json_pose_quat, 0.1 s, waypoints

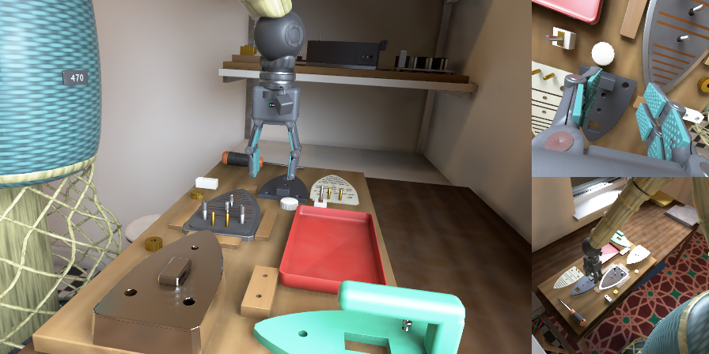R 604 47 83, 1 0 -100, -98 -18 -1, 58. Camera 798 -593 280, -29 90 -31, 94 32 5
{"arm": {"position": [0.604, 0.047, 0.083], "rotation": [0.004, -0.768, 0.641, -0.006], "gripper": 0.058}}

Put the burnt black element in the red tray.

{"arm": {"position": [0.597, -0.006, 0.087], "rotation": [0.001, -0.764, 0.646, -0.006], "gripper": 0.042}}
